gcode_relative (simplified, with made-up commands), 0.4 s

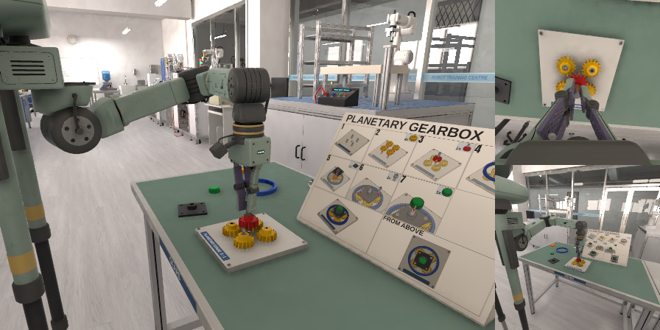R 540 -307 91, 0 0 -100, 9 -100 0, 9. Base. Camera 233 -858 354, 47 84 -27, 87 -49 0

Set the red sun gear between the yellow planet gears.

G91 G1 X1.4 Y-0.3 Z-5.5 A0.0 B0.0 C5.4 S7.0
